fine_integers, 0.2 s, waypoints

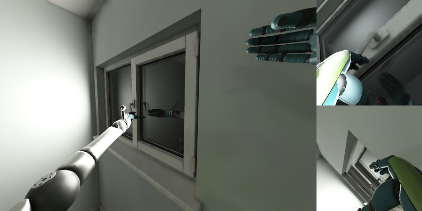R 308 -215 1631, 52 85 11, 79 -53 31, 96, tips 15 -12 123, 21 106 124, 4 106 125, -13 107 122, -28 104 102. L 913 52 1385, 64 -77 0, -77 -63 -13, 96, tips 15 12 123, 21 -106 124, 3 -112 124, -14 -105 122, -28 -104 102. Camera 138 -12 1518, 99 -10 -8, -10 -99 0
30766,-21509,163065,-14229,-11271,-18999,9600,1492,-1201,12307,2112,10563,12425,394,10632,12533,-1256,10667,12163,-2814,10435,10223,91258,5153,138475,16713,-9271,17851,9600,1506,1232,12297,2110,-10567,12423,264,-11223,12397,-1400,-10529,12188,-2810,-10408,10240

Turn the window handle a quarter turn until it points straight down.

31118,-21368,163074,-14257,-11273,-18975,9600,1492,-1200,12307,2112,10562,12425,393,10631,12533,-1256,10666,12164,-2814,10435,10224,91257,5160,138475,17507,-8157,16905,9600,1500,1194,12310,2112,-10562,12425,264,-11623,12297,-2478,-13485,10601,-2804,-10419,10249
